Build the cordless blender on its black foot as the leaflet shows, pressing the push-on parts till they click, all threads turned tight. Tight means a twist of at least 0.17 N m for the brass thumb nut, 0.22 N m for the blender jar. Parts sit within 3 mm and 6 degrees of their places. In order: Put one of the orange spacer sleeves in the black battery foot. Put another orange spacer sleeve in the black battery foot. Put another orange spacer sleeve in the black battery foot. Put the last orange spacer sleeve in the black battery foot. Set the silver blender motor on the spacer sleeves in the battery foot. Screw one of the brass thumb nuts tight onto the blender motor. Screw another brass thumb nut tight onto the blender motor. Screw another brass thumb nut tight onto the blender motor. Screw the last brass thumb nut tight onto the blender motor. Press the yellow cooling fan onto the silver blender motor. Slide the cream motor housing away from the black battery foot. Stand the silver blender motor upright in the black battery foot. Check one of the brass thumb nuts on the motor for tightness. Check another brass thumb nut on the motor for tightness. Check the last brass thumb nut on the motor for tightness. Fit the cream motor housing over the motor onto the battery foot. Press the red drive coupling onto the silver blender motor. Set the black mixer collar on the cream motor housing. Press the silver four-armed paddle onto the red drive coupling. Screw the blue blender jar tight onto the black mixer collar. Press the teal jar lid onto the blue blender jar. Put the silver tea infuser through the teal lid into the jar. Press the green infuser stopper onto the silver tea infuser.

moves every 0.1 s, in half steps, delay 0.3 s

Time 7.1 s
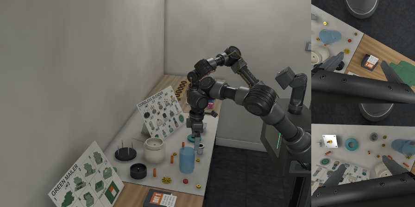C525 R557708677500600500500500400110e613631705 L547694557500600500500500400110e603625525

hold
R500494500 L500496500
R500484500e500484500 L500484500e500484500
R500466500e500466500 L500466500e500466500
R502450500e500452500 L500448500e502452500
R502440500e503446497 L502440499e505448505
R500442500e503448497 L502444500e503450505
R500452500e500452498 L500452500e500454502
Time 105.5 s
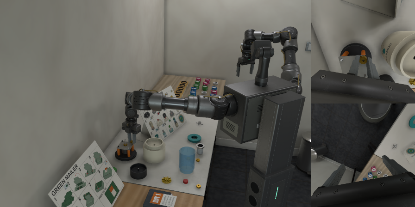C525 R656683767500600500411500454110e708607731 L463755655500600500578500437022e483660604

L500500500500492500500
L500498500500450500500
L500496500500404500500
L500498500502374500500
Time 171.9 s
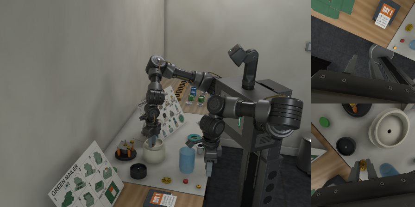C525 R495734613500600500557500582020e500636667 L554697505500600500508500600035e608615477

R426512544
R412514551500504500500
R400516558e492530535
R395516561500504502500e491536531
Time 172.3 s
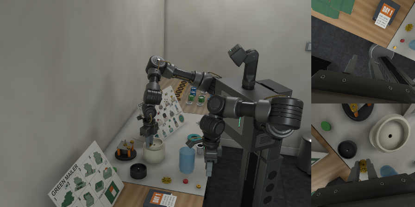C525 R489735616500600500557500582020e499637669 L555697505500600500508500600035e608615477

R392518565e490542526
R391518562500504502500e489542510
R395520561
R398524558502504500500
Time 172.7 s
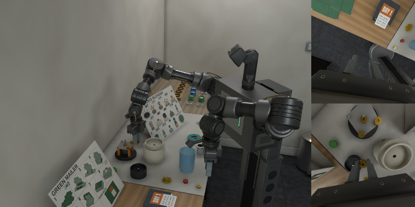C525 R470738627500600500559500581020e498642676 L554697505500600500508500600035e608615477

R412528549e490550473
R431534539500502502500
R460538523
R479534511
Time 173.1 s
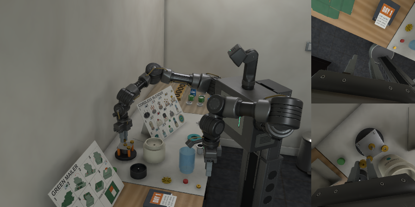C525 R450743639501600500561500579020e496649676 L554697505500600500508500600035e608615477

R495524503
R500512500
hold
R500502498e500512500
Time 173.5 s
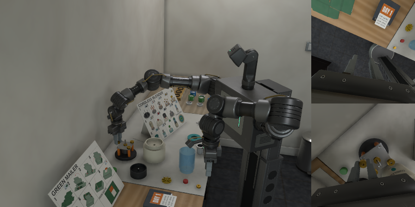C525 R443749643500600499561500579020e494658672 L554697505500600500508500600035e608615477

hold
hold
hold
hold
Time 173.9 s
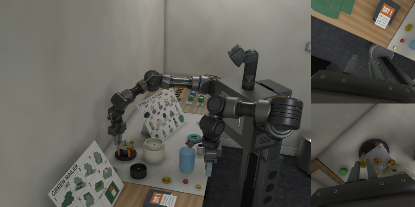C525 R443751643500600499561501579020e494659672 L554697505500600500508500600035e608615477

hold
R500502500
R501506502
R501510504
R501512502
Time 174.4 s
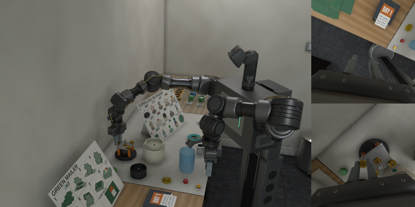C525 R443750643500600499561500579020e494660672 L554697505500600500508500600035e609615477

R500512500502500500500
R500514500
R500514500
R500514500
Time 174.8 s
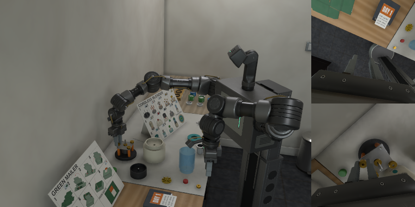C525 R443752643500600499561501579020e494661672 L554697505500600500508500600035e609615477

R500512500
R500512500
R500514500
R498502500
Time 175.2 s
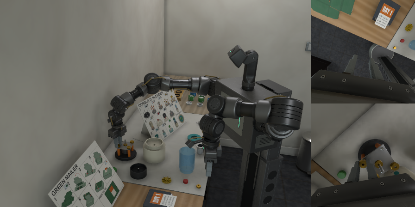C525 R443755643500600500561500579020e494663671 L554697505500600500508500600035e609615477

R500502500
hold
hold
hold
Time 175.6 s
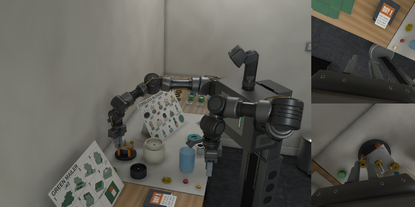C525 R443755643500600500561500579020e494663671 L555697505500600500508500600035e609615477

hold
R500502500500544500500
R502504500498588500500
R502504500498618500500
R502504499500622500500
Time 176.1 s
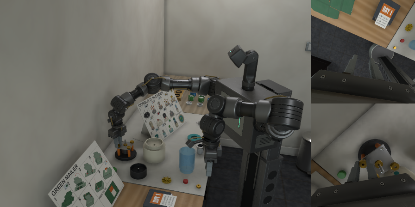C525 R443755643500600500561500579020e494663671 L554697505500600500508500600035e609615477

R502504499500622500500e498514501
R502504499500624500500
R502504499498622500500e499502506
R502504499500622500500e500500502
